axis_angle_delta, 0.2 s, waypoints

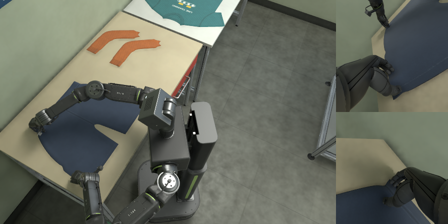R 733 -237 834, 0 0 -100, 93 -38 0, 38, tips 13 15 105, 17 65 105, 4 65 105, -10 61 102, -23 63 92. L 479 71 834, 1 0 -100, -83 56 0, 40, tips 13 -14 104, 18 -67 105, 4 -66 105, -10 -62 102, -23 -64 92. Base. Camera 152 496 2158, -10 -51 -86, -99 12 5

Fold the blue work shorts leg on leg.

right position: -0.2 0.0 -0.3; rotation: 0.32 0.94 -0.09 0.3; gripper: 0.0; thumb: 0.3 3.3 -1.1; index: 0.0 -1.9 -0.4; middle: 0.0 -1.2 -0.2; ring: 0.0 -0.3 0.0; little: 0.0 -0.3 0.0
left position: 0.2 -0.1 -0.3; rotation: 0.28 0.94 0.18 0.2; gripper: 0.0; thumb: 0.3 -3.3 -1.1; index: -0.1 2.0 -0.4; middle: 0.0 1.2 -0.3; ring: 0.0 0.2 0.0; little: 0.0 0.2 0.0
base: 0.0 0.0 0.0
